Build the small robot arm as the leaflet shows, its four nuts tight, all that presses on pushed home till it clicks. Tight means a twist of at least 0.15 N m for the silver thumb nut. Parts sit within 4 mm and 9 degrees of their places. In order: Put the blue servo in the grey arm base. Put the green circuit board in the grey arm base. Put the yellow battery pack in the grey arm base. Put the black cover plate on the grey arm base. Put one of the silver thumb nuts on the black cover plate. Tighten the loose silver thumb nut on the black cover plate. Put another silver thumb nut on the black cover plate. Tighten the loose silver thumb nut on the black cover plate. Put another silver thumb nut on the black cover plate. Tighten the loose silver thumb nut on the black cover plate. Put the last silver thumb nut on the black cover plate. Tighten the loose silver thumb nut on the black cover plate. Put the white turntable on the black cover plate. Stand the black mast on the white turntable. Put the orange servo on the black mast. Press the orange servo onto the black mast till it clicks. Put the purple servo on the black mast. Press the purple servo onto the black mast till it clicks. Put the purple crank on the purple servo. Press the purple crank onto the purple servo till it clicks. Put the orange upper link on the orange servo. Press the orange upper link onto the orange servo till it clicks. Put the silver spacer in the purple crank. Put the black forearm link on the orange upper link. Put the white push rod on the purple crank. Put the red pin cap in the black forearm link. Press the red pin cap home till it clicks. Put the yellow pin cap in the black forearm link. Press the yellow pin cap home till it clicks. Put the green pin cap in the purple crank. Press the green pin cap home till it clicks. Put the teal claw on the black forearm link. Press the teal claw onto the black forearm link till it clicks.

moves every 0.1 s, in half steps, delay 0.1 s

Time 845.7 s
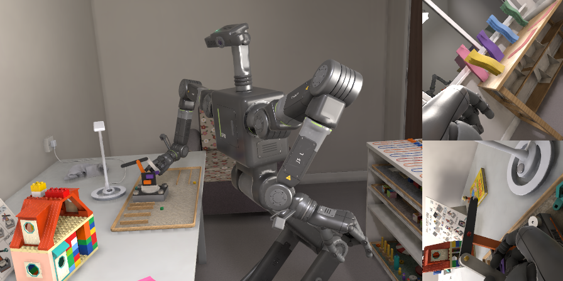C515 R423642691492483402419558496004t519532607i519558608m506545563r490543556l478542551e469565742 L577637469544589492423542548035t515488624i515419625m507456574r490459566l478461560e573538496

Rt500497500i500503500
Rt499495500i499507500m500500502r500499501l500499501
Rm500499506r500499502l500500503
Rt499498499m500500506r500498506l500499504
Ri499501499m500500506r500499504l501497504
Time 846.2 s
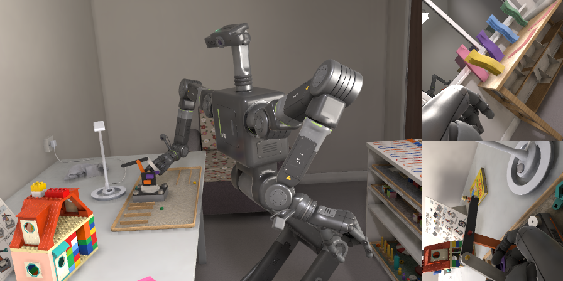C515 R424642691492483402419558496012t518527607i519564608m506544564r490542556l478541551e469565742 L577637469544589491423542548035t515488624i515419625m507456574r490459566l478461560e573538496

Rm500500505l501498505
Rt500501500m500499504r500500505
Rm500500503
Rr500500504l501500502
hold
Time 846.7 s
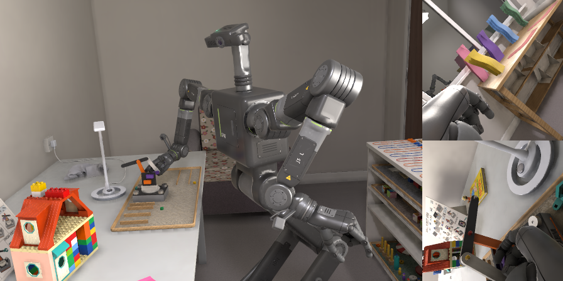C515 R424642691492483402419558496013t518527606i518567607m506543573r490540564l478539558e469565742 L577637469544589491423542548035t515488624i515419625m507456574r490459566l478461560e573538496

hold
R499500518
R501498537t500499500i500501500
R503498547504506504500
R504496542510512510500
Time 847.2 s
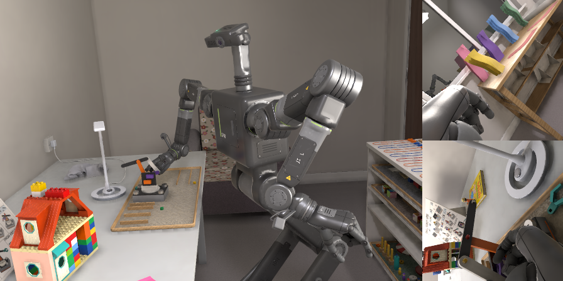C515 R424642696492483402419558497014t518527606i518567607m506544574r490540566l479539560e469565742 L577637469544589492423542548035t515488624i515419625m507456574r490459566l478461560e573538496

R508496538519518515500
R511494532524522518500e517474502
R513494527529520516500e518466501
R512492520531518513500e516464498
R512494514534514511500e511458494
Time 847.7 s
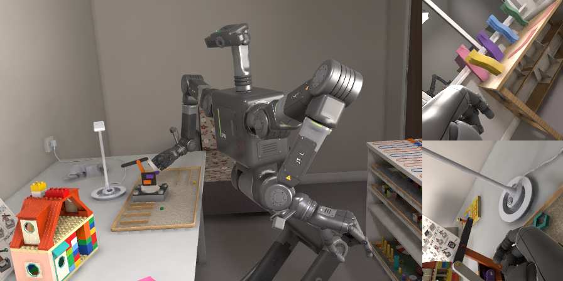C515 R426642705477501403413545521014t518526606i518568608m506544574r490540566l479539560e472559742 L577637469544589491423542548035t515488624i515419625m507456574r490459566l478461560e573538496

R510494510537510508500
R509496508538506503500
R506496506540504502500
R504496501540500499500
R501496499540498496500
